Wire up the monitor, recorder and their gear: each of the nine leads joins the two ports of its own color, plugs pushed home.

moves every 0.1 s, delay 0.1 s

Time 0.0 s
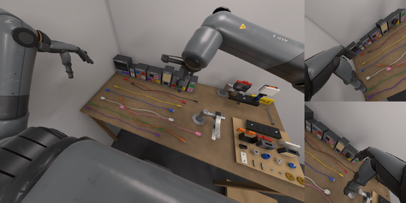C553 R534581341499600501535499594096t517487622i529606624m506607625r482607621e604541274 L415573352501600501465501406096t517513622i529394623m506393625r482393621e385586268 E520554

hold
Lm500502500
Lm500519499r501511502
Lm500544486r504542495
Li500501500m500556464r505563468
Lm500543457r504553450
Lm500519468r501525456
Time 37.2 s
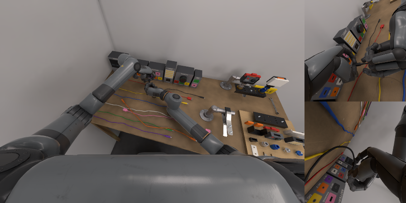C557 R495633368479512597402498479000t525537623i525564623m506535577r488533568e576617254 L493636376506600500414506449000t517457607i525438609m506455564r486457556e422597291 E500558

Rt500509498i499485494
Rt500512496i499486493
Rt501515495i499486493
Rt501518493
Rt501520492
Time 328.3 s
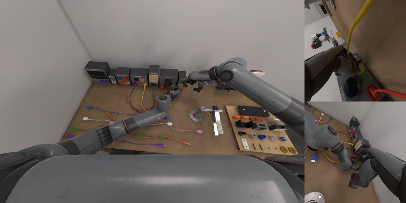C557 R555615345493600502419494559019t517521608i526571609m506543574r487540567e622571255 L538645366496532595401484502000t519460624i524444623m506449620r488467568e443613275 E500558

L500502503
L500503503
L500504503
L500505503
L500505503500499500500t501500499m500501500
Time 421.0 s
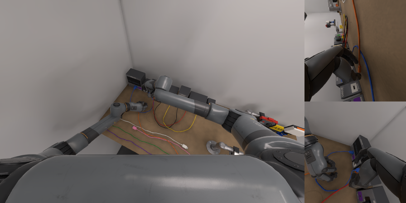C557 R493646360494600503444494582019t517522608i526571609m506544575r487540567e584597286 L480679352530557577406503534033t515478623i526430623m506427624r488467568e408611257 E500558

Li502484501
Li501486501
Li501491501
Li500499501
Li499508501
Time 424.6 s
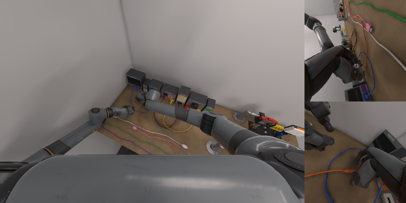C557 R477677359494600502431494573011t517527608i526565609m506544575r487540567e564604287 L458664335529557577406503534038t515478623i526421625m506426624r488467568e389598237 E500558

hold
R500504501
R501509501500499501500
R500511500
R500509500500500500500
R500505500
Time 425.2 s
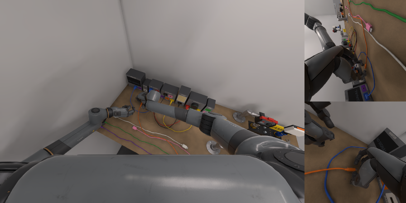C557 R477680360493600502431493572011t517527608i526565609m506544575r487540567e563605287 L458664335529557577406503534038t515478623i526421625m506426624r488467568e389598237 E500558

R500502500
hold
hold
hold
R500502500
R500504500
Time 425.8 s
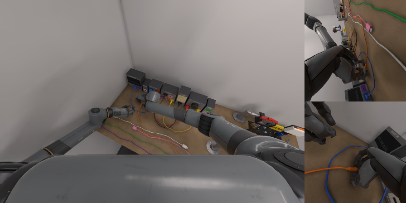C557 R477682360493600502431494572011t517527608i526565609m506544575r487540567e562605286 L458664335530557577406503534038t515478623i526421625m506426624r488467568e389598237 E500558

R500500500
hold
hold
hold
hold
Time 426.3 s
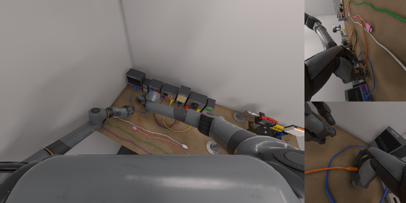C557 R477682360493600502431494572011t517527607i526565609m506544575r487540567e561605286 L458664335530557577406503534038t515478623i526421625m506426624r488467568e389598237 E500558

hold
Rt500501501i500499500
Rt500505500i499495500
hold
Ri499495500
Ri499495500
Ri499495500
Rt500501500i500494499
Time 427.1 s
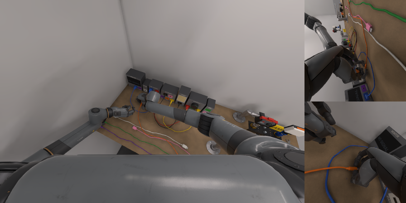C557 R477682360493600502431494572003t517532607i525559609m506544575r487540567e561605286 L458664335530557577406503534038t515478623i526421625m506426624r488467568e389598237 E500558

Rt500503500i500494499
Rt500500499i500499499m500500499r500500499
R500501500t501503498i500498498m500500497r500500497
hold
R500501500t501504499i500496498m500500497r500500497
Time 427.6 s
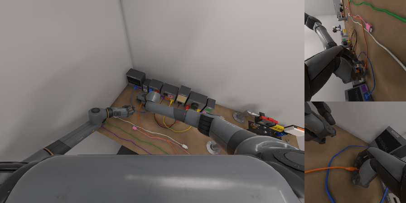C557 R477682360493600502431494572001t517532607i525555609m506544574r487540566e561605286 L458664335529557577406503534038t515478623i526421625m506426624r488467568e389598237 E500558

Rm500500497r500500497
R500501499m500500497r500500497
R500502500m500500497r500500497
Rm500500497r500500497
R500501500
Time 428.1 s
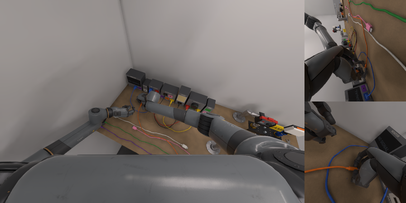C557 R477682360493600502431494572000t517533607i525555608m506544569r487540561e561605286 L458664335529557577406503534038t515478623i526421625m506426624r488467568e389598237 E500558

Rm500500497r500501498
hold
hold
R500492500t501505499i500496498r500501500 L505494503504500499500
R501482500t501508497i499492496 L513488508508500498500
R505467500500502500500t501511495i499490494m500501499r500501499 L527483516516501496500
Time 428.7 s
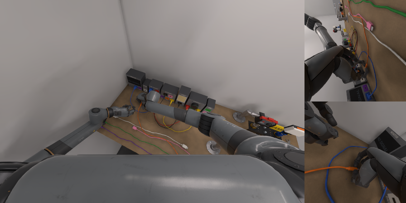C557 R477680360493600502431494572000t517533607i525555609m506544566r487542558e562605286 L460662336530553579406503534038t515478623i526421625m506426624r488467568e390599237 E500558

R510457500500505500500 L539484521523501495500
R520463500500510500500t502511495i499489494m500501498 L540496522523501495500
R527475500500512500500t503511496r500500499 L535509519519501496500
R520489500500509499500 L523510512512500497500
R509497501499504499500 L510506505505500498500
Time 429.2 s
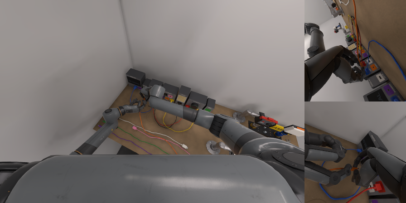C557 R486662360494600504442493582000t516535607i525554609m506545564r486543557e573604284 L478658347535519592407499536038t515478623i526421625m506426624r488467568e409614236 E500558

R502500500
R500501500500500500500
hold
hold
L506502501502500500500
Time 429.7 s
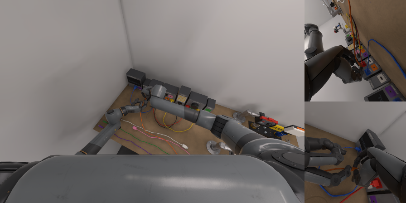C557 R488663360494600503444494583000t516535607i525554609m506545563r486542557e575605283 L480659348535516592407499536038t515478623i526421625m506426624r488467568e414616237 E500558

L510504503503500499500
L513506507504500499500
L513507510503500499500
L510505508502500499500
R499499499 L504502505
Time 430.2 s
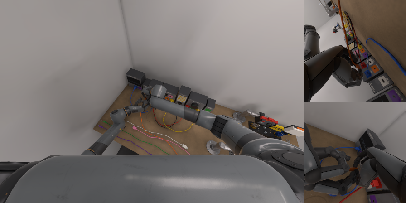C557 R488663360495600503444494583000t515535607i525554609m506545563r486542557e575604283 L485661351535510593407499536037t515478623i526421625m506428624r488467568e420619239 E500558

hold
hold
hold
hold
Rt507510496i499489493 L503502502
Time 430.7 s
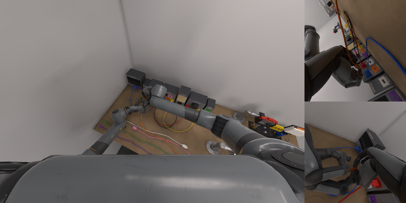C557 R488663361494600503444494582000t514536607i525554609m506545563r486542557e575604283 L485661351536509593407499536037t515478623i526421625m506428623r488467568e422619240 E500558

L505504502
hold
hold
hold
L502503502
L504504502
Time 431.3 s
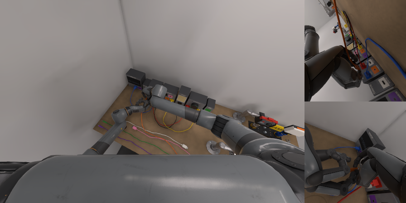C557 R489663361494600503444494582000t514536607i525554609m506545563r486542557e575604283 L486662351536509593407499536036t515478623i526421625m506430623r488467568e422619241 E500558

hold
L502502502
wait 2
Lt500496500i499507500
Lt503482499i499507501
Rt508510495i499488492 Lt503482500i498516497
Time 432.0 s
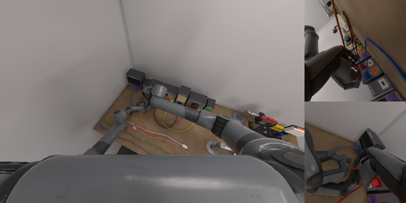C557 R489663361494600503444494582000t514536607i525554609m506545563r486542557e575604283 L487663351536509593407499536034t515477623i526422625m506432622r488467568e423620241 E500558

Li499516496
Li498516496
Li499514495
Lt501498499i499515493
Lt501497498i499515493
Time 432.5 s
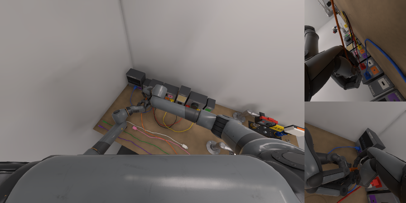C557 R489663361494600503444494582000t514536607i525554609m506545563r486542557e575604283 L487663351536509593407499536007t517461624i525443622m506432622r488467568e423620241 E500558

L502501502t501496497i499514492
Lt501497499i499511494
Lt501497500i500507497
Lt501496500i500505498
Lt503508500i500496504
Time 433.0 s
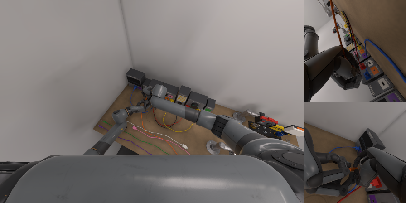C557 R489663361494600503444494582000t514536607i525554609m506545563r486542557e575604283 L487663351536509593407499536004t517464624i524454617m506432622r488467568e423620241 E500558

Lt503510500i501485506
hold
Rt509510495 Li501485505
Li501484504
Li501486503
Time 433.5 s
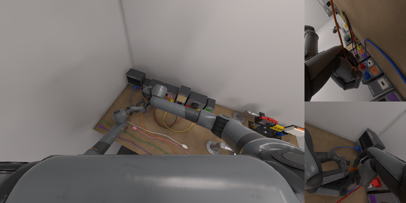C557 R489663361494600503444494582000t515535607i525554609m506545563r486542557e575604283 L487663351536509593407499536022t520473624i525438624m506432622r488467568e423620241 E500558

Li501494501
Li500501499
Li500504499
hold
hold
L499498497
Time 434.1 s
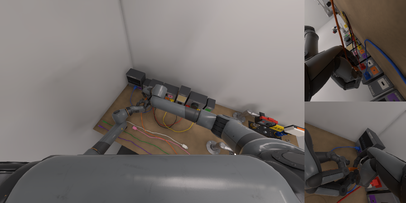C557 R489663361494600503444494582000t515535607i525554609m506545563r486542557e575604283 L487663351536509593407499536025t520474624i525432625m506432622r488467568e423620241 E500558

L495496491
L494496488
L495495488
L496497492
L498499497
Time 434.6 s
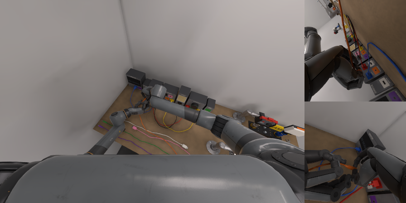C557 R488662360494600503444494582000t520534607i525554609m506545563r486542557e575604283 L484661347535510593407499535028t520474624i525432625m506426624r488467568e421619236 E500558

hold
hold
Lm500508500
Lm500511499
Rt502511495 Lm500511499
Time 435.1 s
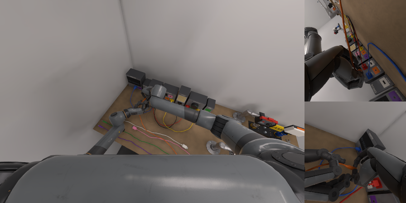C557 R488663360494600503444494583000t520534607i525554609m506545563r486542557e575605283 L484661346535510593406499535027t520474624i525432625m506429625r488467568e420619235 E500558

Lm500512498
Lm500511497
Lm500512496
Lm500509497
hold
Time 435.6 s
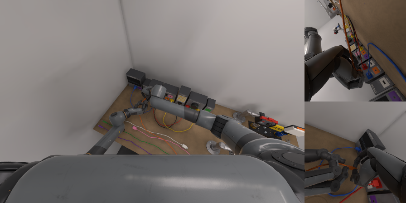C557 R488663360494600503444494583000t520534607i525554609m506545563r486542557e575605283 L484661346535510593406499535018t520474624i525432625m506448620r488467568e420619235 E500558

hold
hold
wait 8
Rt501511495
hold
hold
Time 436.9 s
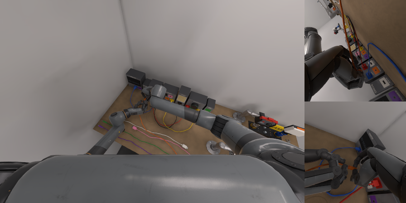C557 R488663360494600503444494583000t519534607i525554609m506545563r486542557e575605283 L484661346535510593406499535016t520474624i525432625m506451619r488467568e420619235 E500558

hold
hold
L498499503499505500500
L497499507498512501500
L498499514498517501500
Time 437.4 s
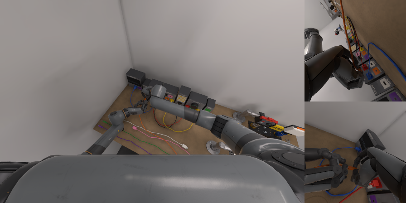C557 R488662360494600503444494583000t518534607i525554609m506545563r486542557e575605283 L484661347540511591409499541016t520474624i525432625m506451619r488467568e419618237 E500558

L499500518498518501500
L500500514498512501500
L502501506
L502500501
hold
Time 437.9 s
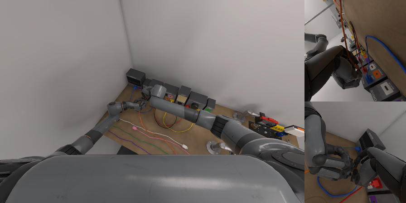C558 R488663360494600503444494583000t518534607i525554609m506545563r486542557e575605282 L484662352558514580419499559016t520474624i525432625m506451619r488467568e414615254 E500558

hold
hold
hold
hold
hold
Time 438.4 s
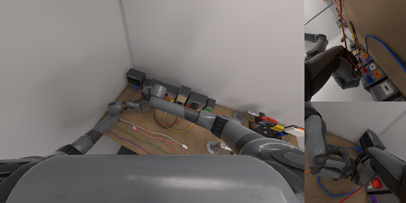C557 R488663360494600503444494583000t518534607i525554609m506545563r486542557e575605283 L484662352558514580419499559016t520474624i525432625m506451619r488467568e414615254 E500558

hold
hold
hold
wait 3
L501501499
L502501498
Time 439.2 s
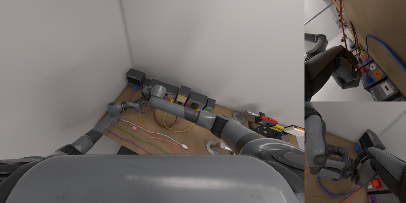C557 R488663360494600503444494583000t518534607i525554609m506545563r486542557e575605283 L484662352558514580419499559016t520474624i525432625m506451619r488467568e414615254 E500558

hold
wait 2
Lt500497500
Lt500486499i499510499
Li499516495
Li499516495
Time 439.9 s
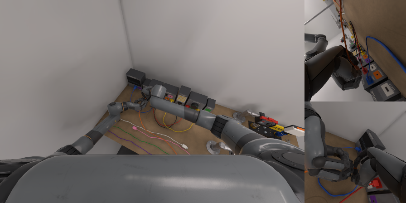C557 R488663360494600503444494583000t518534607i525554609m506545563r486542557e575605283 L485662352558514580419499558006t520467624i525437625m506451619r488467568e414615254 E500558

Li499515494
R500500500 Lt501494499i499515493m500499500
Lt501490498i499515493
L500500500t502486497i499515493m500498501
Rt500511495i499489492 Lt502483495i499514492m500497501
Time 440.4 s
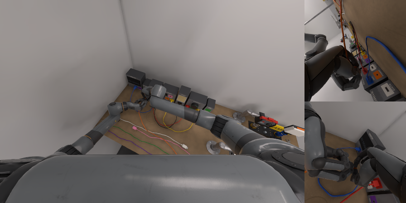C557 R488662360494600503444494583000t519534607i525554609m506545563r486542557e575605283 L485662352558514580419499558000t520464625i524445622m506452619r488467568e415615254 E500558

Lt503480493m500497502
Lt503478491m500497502
hold
hold
hold
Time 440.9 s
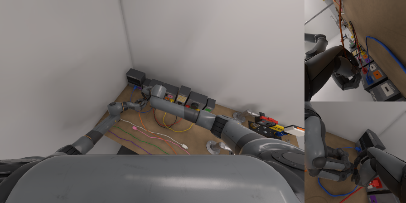C557 R488663360494600503444494583000t517534607i525554609m506545563r486542557e575605283 L485662352558514581419499558000t520461624i524444622m506449620r488467568e415615254 E500558

R500499500t502510496i499490493
Rt501504498i500495497 L500499499t500499499m500503499
R500498500t500499500i500501500 Lm500505498
L500499500t500497497m500505497
R500499500t500498500i500502500 L500498500t501491496
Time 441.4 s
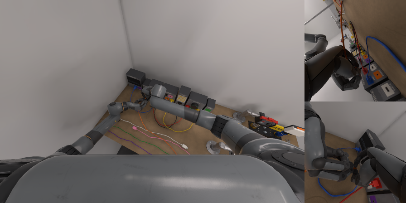C557 R488662360494600503444494583000t517533607i525555610m506545563r486542557e575605283 L485662352558514580419499558000t520466624i524448620m506454618r488467568e414615254 E500558

R501498501t500498500i500502500 Lt501485495m500498500
R503491502t500496500i501503500 Lt502479494m500495502
R508483501t500491501i501512499m500499505r500499504
R522477493t499488501i501514499m500500506r500499505e527491496 L500499500
R539477484t500492501m500500506r500499505e542488487 Lt503483494m500498502
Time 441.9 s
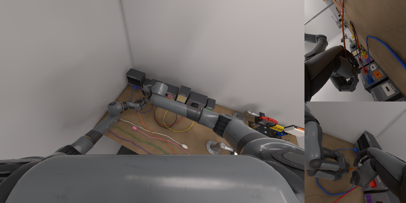C557 R491657360494600504444494583011t517527608i525563609m506544566r487542559e577603283 L485661352558514580419499558000t520463624i524446620m506451618r488467568e414615254 E500558

R552487481t500497500m500500506r500499505 Li499514493m500498503
R557500483i500501500m500499505r500499505 L502500500
R552509488m500499504 L503503504501497504500m500498504
R541512493 L505507509502494509500t502484494
R524510497m500500501 L510513517504489516500t501483494m500497502
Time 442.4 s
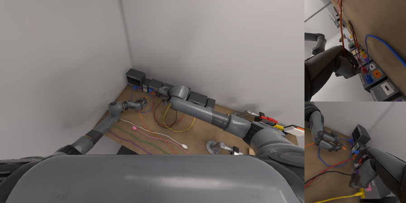C557 R517654352494600504444493583019t517522608i526571609m506544574r487540566e599597272 L486662353555515582417495556000t520463624i524446621m506452621r488467568e414615254 E500558

R510505499 L514518525505485521500
R503502500 L516520529505486519500
L515520528504490514500
R501501500 L510515519502495508500
R500501500 L505509509500498503500
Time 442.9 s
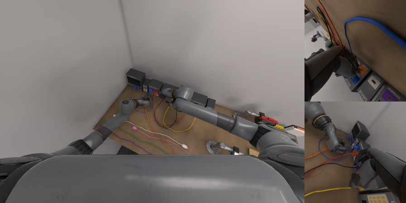C557 R522656352494600504444494583019t517522608i526571609m506544575r487540566e603595268 L493672367531521593414465537000t520463624i524446621m506451621r488467568e422616259 E500558

hold
hold
hold
hold
L500500501
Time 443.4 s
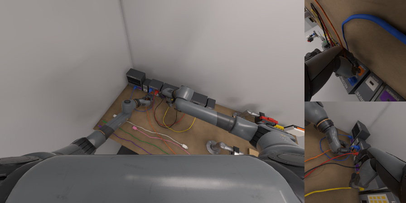C557 R522657352494600504444494583019t517522608i526571609m506544575r487540566e603595269 L494674368530522593414464536000t520463624i524446621m506451621r488467568e425616262 E500558

L501500502502500499500
L503500503503501498500
L504501503503501498500
L504501503504501498500
L504500503
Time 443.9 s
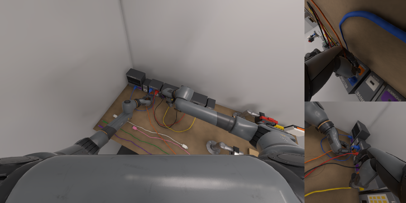C557 R522657352494600504444494583019t517522608i526571609m506544575r487540566e603595269 L495674369531517594413465535000t520463624i524446621m506451621r488467568e429617262 E500558

L502500503
L502499503
L501500503
L501500504
L502500504
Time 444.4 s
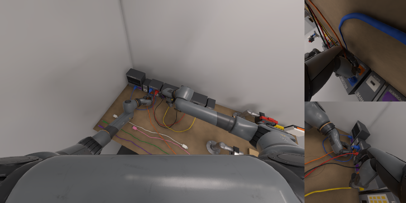C557 R522657352494600504444494583019t517522608i526571609m506544575r487540566e603595269 L496674371532515594413465535000t520463624i524446621m506451621r488467568e431617263 E500558

hold
hold
hold
L501502503
L502503503
L502503504
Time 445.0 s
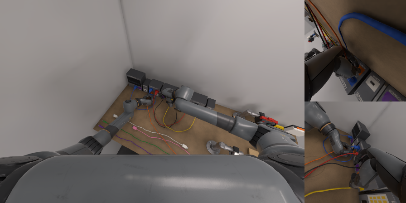C557 R522657352494600504444494583019t517522608i526571609m506544575r487540566e603595269 L496674371532515594413465535000t520463624i524446621m506451620r488467568e432617263 E500558

L503502506t503483494m500499499
L503501507
L503500508t502483494m500498499
L504499509t500483494m500497501
L505499510t499483494m500496503
